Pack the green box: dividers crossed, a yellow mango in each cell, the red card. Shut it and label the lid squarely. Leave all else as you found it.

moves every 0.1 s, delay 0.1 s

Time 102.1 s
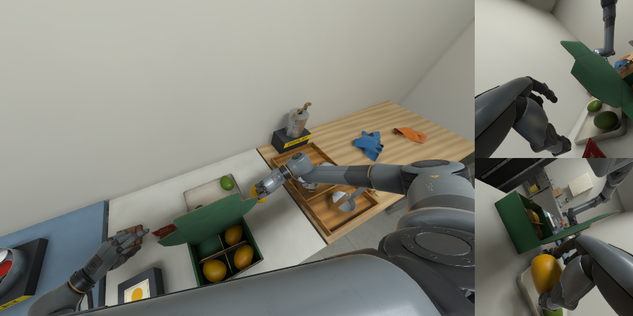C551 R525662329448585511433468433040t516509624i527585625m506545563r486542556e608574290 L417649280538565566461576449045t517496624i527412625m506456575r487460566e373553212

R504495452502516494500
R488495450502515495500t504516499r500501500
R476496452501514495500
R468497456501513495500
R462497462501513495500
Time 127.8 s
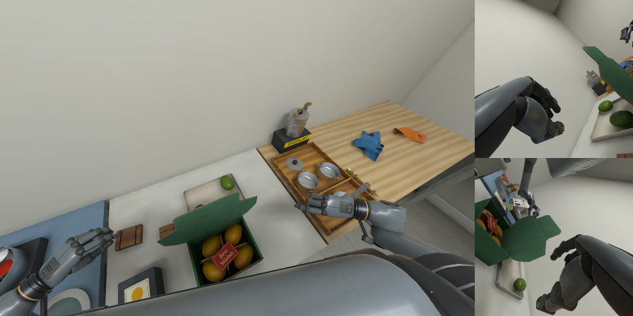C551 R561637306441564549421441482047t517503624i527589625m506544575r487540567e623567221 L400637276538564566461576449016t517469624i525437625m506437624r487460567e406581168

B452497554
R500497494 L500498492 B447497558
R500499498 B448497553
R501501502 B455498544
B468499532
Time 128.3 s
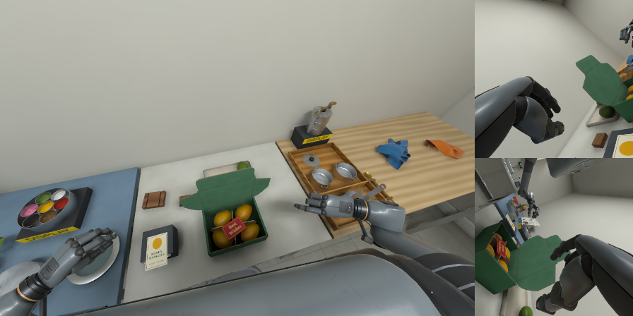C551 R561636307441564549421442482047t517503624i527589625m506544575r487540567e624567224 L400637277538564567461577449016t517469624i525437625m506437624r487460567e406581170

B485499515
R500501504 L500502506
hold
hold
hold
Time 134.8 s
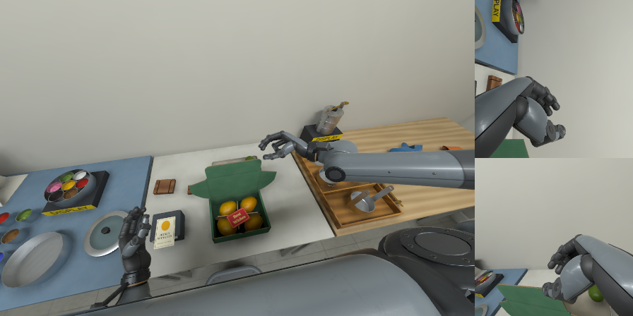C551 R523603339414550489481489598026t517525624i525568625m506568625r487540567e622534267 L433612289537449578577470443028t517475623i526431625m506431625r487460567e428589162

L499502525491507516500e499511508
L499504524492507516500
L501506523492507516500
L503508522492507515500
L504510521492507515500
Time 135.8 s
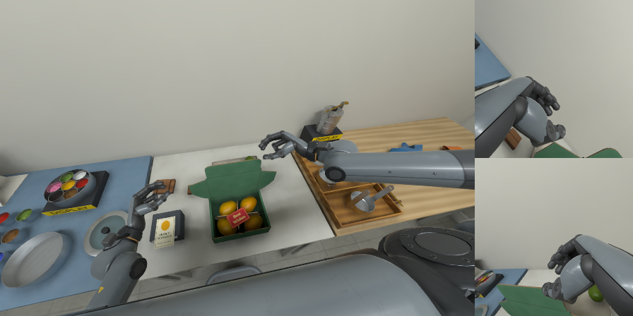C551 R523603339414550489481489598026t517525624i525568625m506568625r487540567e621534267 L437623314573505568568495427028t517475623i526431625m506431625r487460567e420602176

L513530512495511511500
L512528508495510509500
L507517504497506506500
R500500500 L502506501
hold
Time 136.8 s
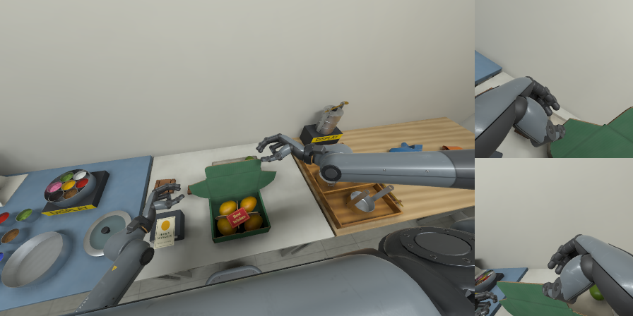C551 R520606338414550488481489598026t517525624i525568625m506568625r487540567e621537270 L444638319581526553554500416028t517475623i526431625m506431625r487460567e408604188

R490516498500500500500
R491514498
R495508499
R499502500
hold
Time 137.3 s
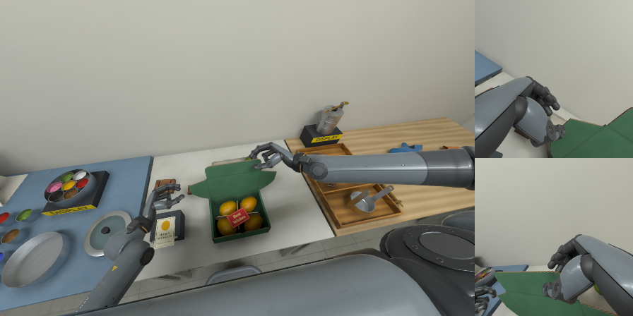C551 R515614337414550488481489598026t517525624i525568625m506568625r487540567e620543276 L444638319581526553554500416028t517475623i526431625m506431625r487460567e408604188

hold
Rt500504500i500497500m500497500
R500500500t500506500i499494500m500495500
Rm500495500
Rt500505500i499494500m500495500
Rt500505500i499494500m500495500
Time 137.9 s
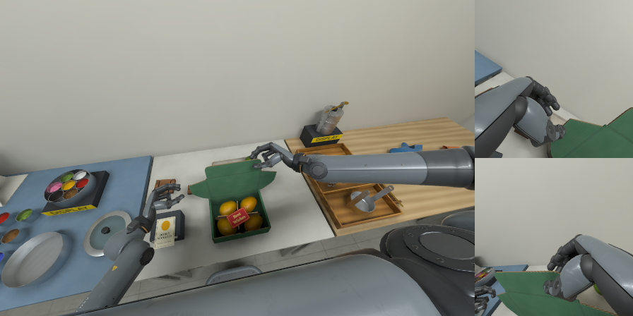C551 R515615337414550488481490598017t517530624i525563625m506564625r487540567e620543276 L444638319581526553554500416028t517475623i526431625m506431625r487460567e408604188

Rt500505500i499494500m500495500
Rt500505500i499494500m500495500
Rt500505500i499493500m500495500
Rt500505500m500495500
Rt500501500i500497499m500495500
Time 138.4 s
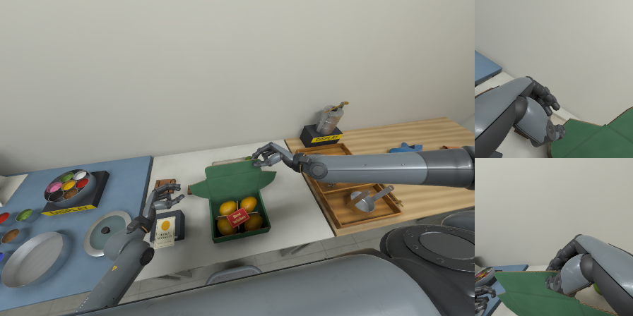C551 R515615337414550488481489598003t517537624i524555626m506557625r487540567e620543276 L444638319581526553554500416028t517475623i526431625m506431625r487460567e408604188

Rt501509497i499493497m500497498r500500499
Rt502518492i499489495m500494496r500500497
R500500499501500500500t503526488i499486494m500492494
R501500496508500501500t503524489i499486494r500500497
R502501493515500503500i499485494m500492496r500500497
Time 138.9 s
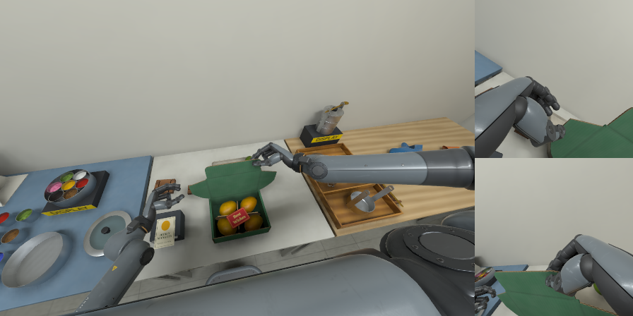C551 R515615336414550489481489597000t517539623i524554625m506553623r487540565e620543276 L444638319581526553554500416028t517475623i526431625m506431625r487460567e408604188

R503501490519500504500t503523490r500500497
R503501489519500504500i499484493r500500497
R502502491519500504500
R502502493519499503500i499482492r500500497
R502503493519499503500
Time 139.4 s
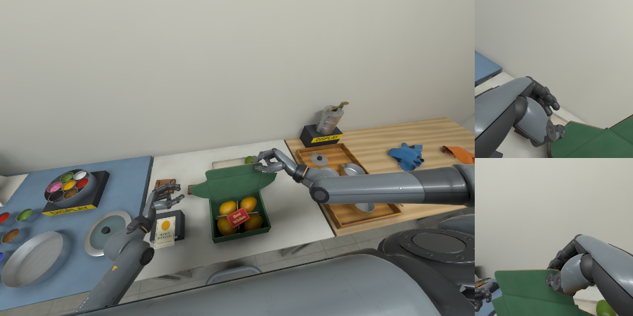C551 R516615333411545505483457589000t518540623i524555626m506551623r487540561e621548274 L444638319581526553554500416028t517475623i526431625m506431625r487460567e408604188

R501503493519500504500
R502504492519500504500t500523490m500495497r500501498
R501505492519500503500
R501507492520500503500
R502509491520499503500m500496498r500502499e495522505
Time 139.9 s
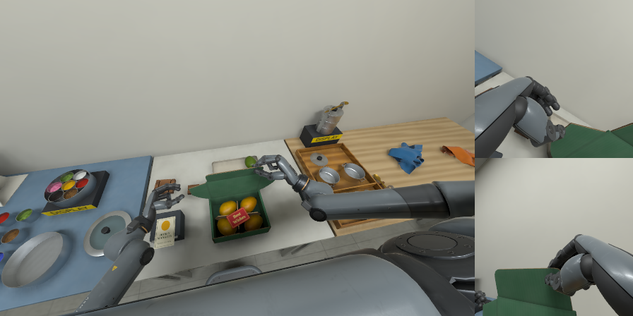C551 R517616329408535519487428568000t519540623i524557626m506550623r487541557e621557274 L444638319581526553554500416028t517475623i526431625m506431625r487460567e408604188

R502512490519499503500e494523505
R502516489518500503500t498520491i498480492e493526504
R502520489517500503500
R502523491515500502500i498477490
R501525494515500502500
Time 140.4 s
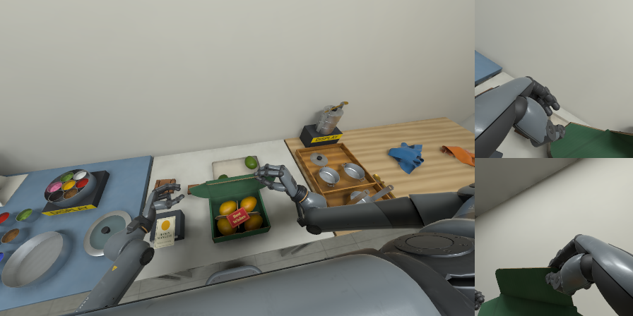C551 R518620323406519528493408539000t519542622i524558626m506553624r486543556e618569276 L444638319581526553554500416028t517475623i526431625m506431625r487460567e408604188

R501525497516500502500m500491496
R501525500515500502500i498481492m500490495
R501523502512500501500
R501516502507500500500i499484494
hold
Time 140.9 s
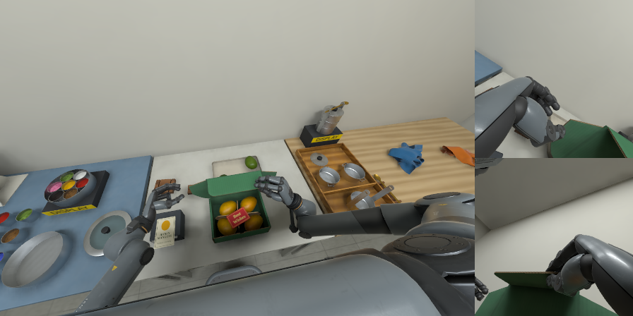C551 R518631321405506532498401512000t516540623i524552625m506555624r486543556e611584277 L444638319581526553554500416028t517475623i526431625m506431625r487460567e408604188

hold
Rt504523490i499486493m500488494
hold
L501499501
L502498501501501499500
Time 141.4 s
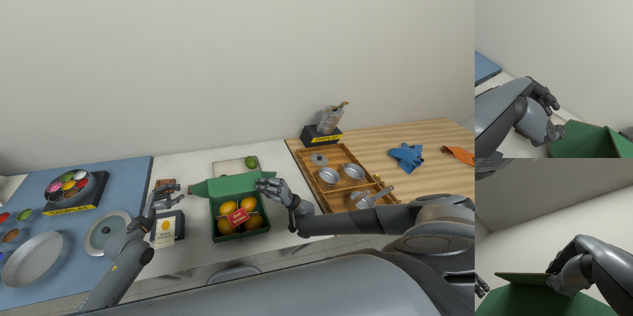C551 R518632321405504532498400509000t515539623i524552625m506556624r486543556e610586278 L444638319581526553554500416028t517475623i526431625m506431625r487460567e408604188

L503496500502503499500
L503494500503504498500
L503493500503504498500e476485509
L501493500502503498500e472481512
L499493499502503498500
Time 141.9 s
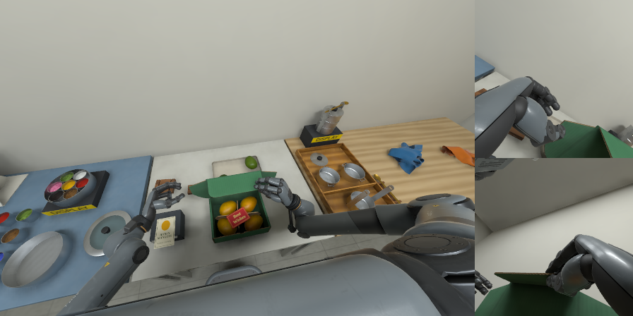C551 R518632321405504532498400509000t515539623i524552625m506556624r486543556e610586278 L445635319585521549550503413028t517475623i526431625m506431625r487460567e401600191

L496495499e471475515
L493496499500500500500e474474515
Rt505523490i499487494 L491498499498498500500e476473515
L489501499497497501500e479473515
L489501499497496502500e483475513
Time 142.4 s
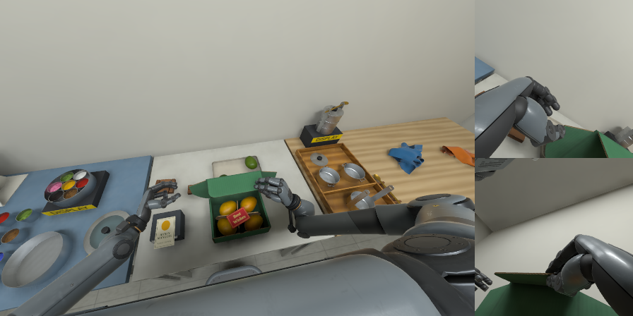C551 R518632321405504532498400509000t516539623i524552625m506556624r486543556e610586278 L442633318585520549550502414028t517475623i526431625m506431625r487460567e386586199

L490502498497496503500e486478511
L492502499497497503500e490483508
L494501500e495490505
hold
hold
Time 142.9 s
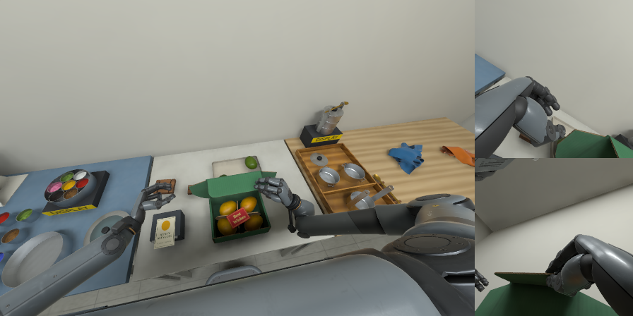C551 R518632321405504532498400509000t516539623i524552625m506556624r486543556e610586278 L437634317581526553554500416028t517475623i526431625m506431625r487460567e379576204

hold
hold
Rt506523490m500487494
L501501501
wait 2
R500500501500500500500
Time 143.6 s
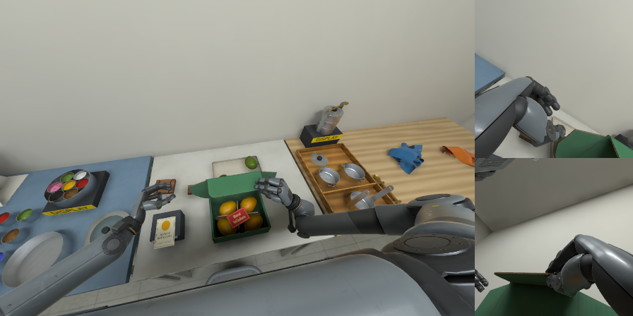C551 R518632321405504532498400509000t516539623i524552625m506556624r486543556e610586278 L437635317581525553554500416028t517475623i526431625m506431625r487460567e379576204

hold
hold
R500502501
hold
R500500500500500500500
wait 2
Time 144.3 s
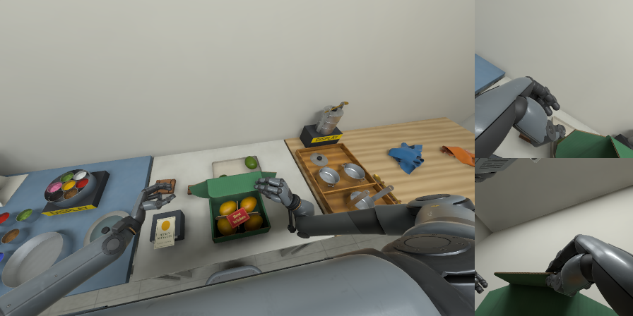C551 R518632320405503532499400508000t517539623i524552625m506555624r486543556e610586277 L437635317581526553554500416028t517475623i526431625m506431625r487460567e379576204

hold
Rt505521491i499488495m500490495
Rt502510497i500494498m500495498
Rt500499500i500501500m500500501
Rm500501500
Rt500498500i500501500m500501500
Rt500498500i500502500m500502499
Rt500496500i500503500m500503500
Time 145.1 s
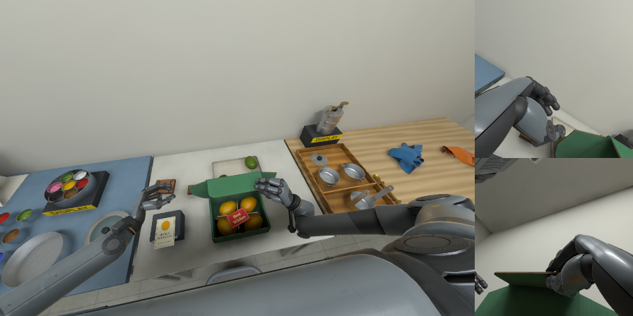C551 R518632320405503532499400508002t516537623i524555625m506557625r486543556e610586277 L437635317581526553554500416028t517475623i526431625m506431625r487460567e379576204

Rt500491500i501508498m500510499r500498504
Ri501512498m500511499r500497506
Ri501513498m500510499r500498507
Ri501509499m500503500r500499506
Rm500498501r500500504
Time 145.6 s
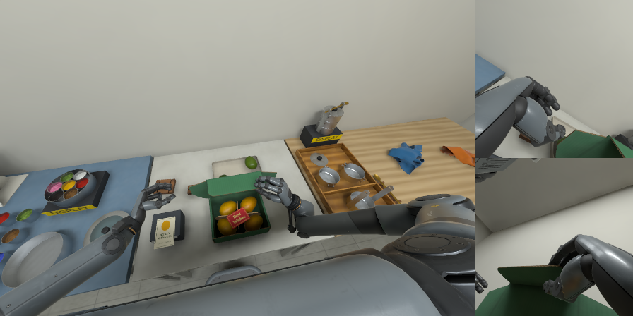C551 R518632320405504532499400508024t516529623i526569624m506569624r487540562e610586277 L437635317581526553554500416028t517475623i526431625m506431625r487460567e379576204

Ri500500501m500496501r500500503
Ri500497500m500495500
Ri499494501m500495500
Rm500495499
Ri500495501m500495499
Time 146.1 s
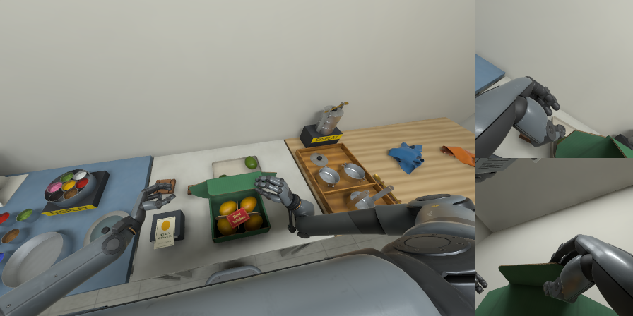C551 R518632320405503532499400508025t516528623i526571624m506569625r487540566e610586277 L437635317581526553554500416028t517475623i526431625m506431625r487460567e379576204

Ri500496500
hold
R500507502498500499500i500497500m500497499 L506503501
R501516503 L514508501
R502519504 L518510502
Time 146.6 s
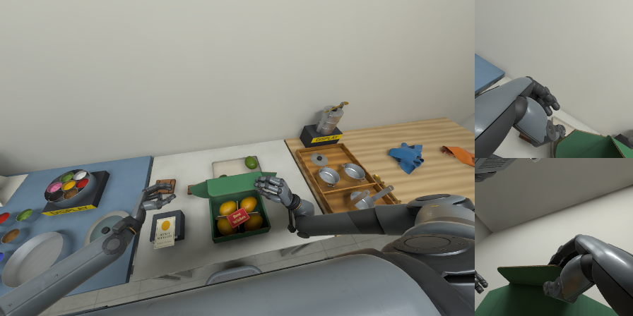C551 R518633321405504532499400509022t516528623i525566625m506566625r487540566e610586278 L438635317581525553554500416028t517475623i526431625m506431625r487460567e380577204

R501519505i500500499 L519509503499499500500
R503517505i500501500 L513506503
R506514504i500502500m500493498
R514509500m500492497
R523504496m500491497
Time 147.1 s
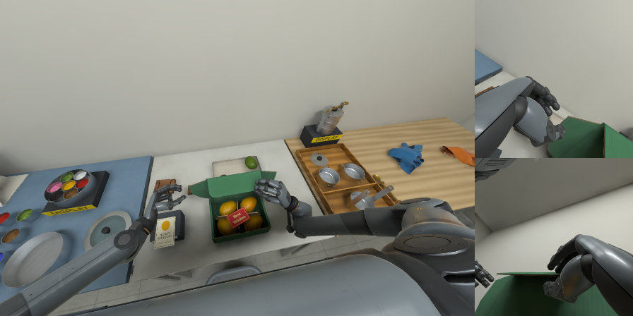C551 R519641322405504532499400509023t516528623i525565625m506570626r487540566e606592278 L445639318581526553555500417028t517475623i526431625m506431625r487460567e381582207

R532502495m500492497
R537501495499500500500m500494497e510490495
R531500496494500501500m500500499e510488497
R519499499488499502500m500504502
R511498502484499502500
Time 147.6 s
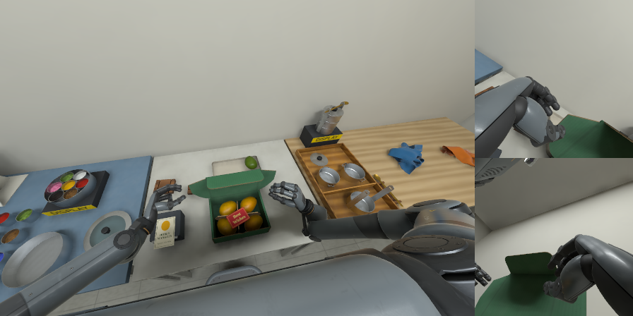C551 R535642320405506532499401514019t516528623i525566625m506561622r487540566e610588275 L445639318581526553555500416028t517475623i526431625m506431625r487460567e381582207

R509498504482500502500m500503502
R510498506482500502500
R510498508483500502500m500501500
R510497510483501502500
R510497510482501502500
